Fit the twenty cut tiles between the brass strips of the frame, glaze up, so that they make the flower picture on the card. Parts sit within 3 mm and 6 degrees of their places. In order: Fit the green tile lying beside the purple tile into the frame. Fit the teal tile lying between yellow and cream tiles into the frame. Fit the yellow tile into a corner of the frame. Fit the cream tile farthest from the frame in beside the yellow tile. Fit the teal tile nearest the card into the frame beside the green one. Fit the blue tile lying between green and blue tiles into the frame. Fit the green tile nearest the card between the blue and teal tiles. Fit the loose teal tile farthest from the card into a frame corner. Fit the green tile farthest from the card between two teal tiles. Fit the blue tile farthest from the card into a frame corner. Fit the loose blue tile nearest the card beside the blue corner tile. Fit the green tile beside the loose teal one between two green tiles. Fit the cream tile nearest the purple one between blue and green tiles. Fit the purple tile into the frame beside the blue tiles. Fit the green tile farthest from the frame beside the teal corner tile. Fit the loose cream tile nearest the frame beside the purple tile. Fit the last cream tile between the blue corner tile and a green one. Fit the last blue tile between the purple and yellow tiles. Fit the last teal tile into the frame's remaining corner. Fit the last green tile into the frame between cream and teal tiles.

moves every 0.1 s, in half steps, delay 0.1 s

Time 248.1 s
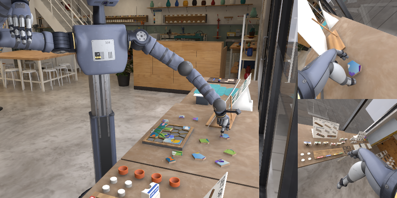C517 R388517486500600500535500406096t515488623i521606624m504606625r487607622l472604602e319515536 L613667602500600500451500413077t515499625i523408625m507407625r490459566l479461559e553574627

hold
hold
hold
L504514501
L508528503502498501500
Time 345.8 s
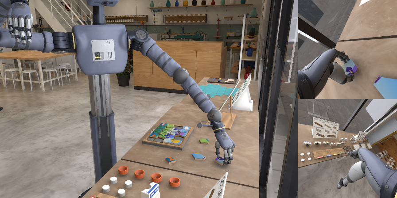C517 R388517486500600500535500406096t515488623i521606624m504606625r487607622l472604602e319515536 L589667529501600500463500593045t515485624i523425626m507425625r490459558l479460553e549576614

L483482613499498502500
L479496622499494502500
L475502612501486503500
L471500598501476503500
L469498587499466502500
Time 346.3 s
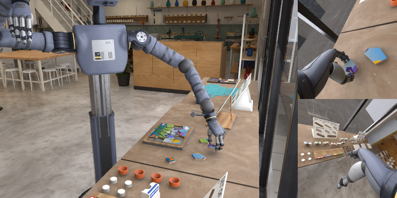C517 R388517486500600500535500406096t515488623i521606624m504606625r487607622l472604602e319515536 L584665559500600501456500590045t515485624i523425626m507425625r490459557l478459552e555569645

L468496582500458500500
L469494576500450500500e451528582
L468492571500444500500
L465494568500440500500
L463494561500438500500
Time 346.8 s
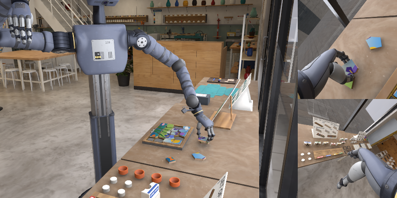C517 R388517486500600500535500406096t515488623i521606624m504606625r487607622l472604602e319515536 L576663578500600500426500567045t515485624i523425626m507425625r490459557l478459552e546573663

L463494557502438501500
L463494555502438501500e446536525
L463496557502438501500e446536519
L462498559502438501500e441538515
L462500559502438501500e441536511
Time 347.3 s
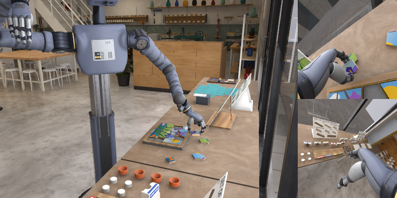C517 R388517486500600500535500406096t515488623i521606624m504606625r487607622l472604602e319515536 L565661596500600499400500510045t515485624i523425626m507425625r490459557l478459552e527584674

L460500558502438501500e440534506
L462500559501438503500e441532504
L461504560501438503500e442530502
L461506560501440503500
L463506561501440503500
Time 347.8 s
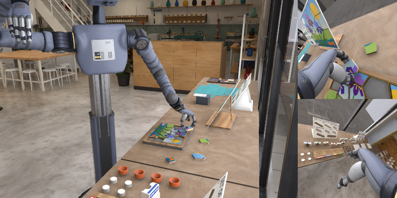C517 R388517486500600500535500406096t515488623i521606624m504606625r487607622l472604602e319515536 L556660612501600499411500454045t515485624i523425626m507425625r490459557l478459552e511591677

L464508564502440501500
L466510564502442501500
L470510555501450503500e456512499
L475510546501458503500e467508499
L484510533502470501500e475506498
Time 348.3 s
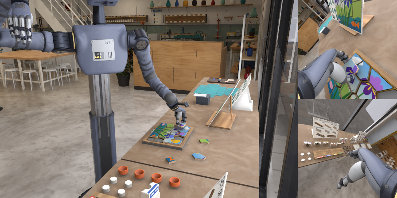C517 R388517486500600500535500406096t515488623i521606624m504606625r487607622l472604602e319515536 L547662628500600500446500416045t515485624i523425626m507425625r490459557l478459552e497595677

L488512521502480501500
L494508511500490500500
hold
hold
Lt502492500m499504499r500499500
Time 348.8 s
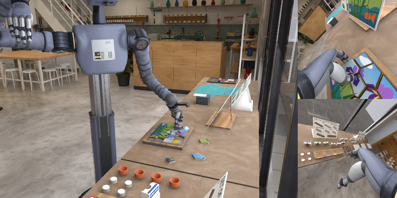C517 R388517486500600500535500406096t515488623i521606624m504606625r487607622l472604602e319515536 L545664632500600500457500410045t515485624i523425626m507425625r490459557l478459552e495596677

hold
hold
hold
L501502503495500502500t500493499i500504499
L504506506490498505500
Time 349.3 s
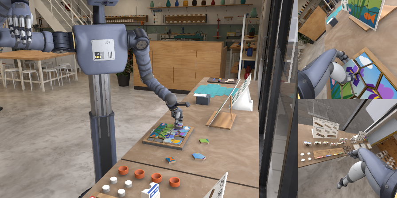C517 R388517486500600500535500406096t515488623i521606624m504606625r487607622l472604602e319515536 L545664632499600498457498410045t516485625i523425626m506426625r490458557l478459552e495596677

L504510508489498507500
L502512505490500505500
L501510503t499492499
L500508500497500501500
hold
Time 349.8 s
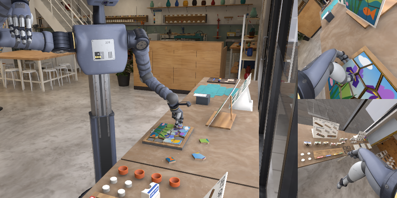C517 R388517486500600500535500406096t515488623i521606624m504606625r487607622l472604602e319515536 L546667633496600491458490410045t515485625i524425625m506426625r490458557l478459552e493595679

hold
hold
Lt500494499i500503500m500503499
Lt500498500i500501500m500501500
Lt500501500i500499500m500499500
L500500500t500502500i500498500m500498500
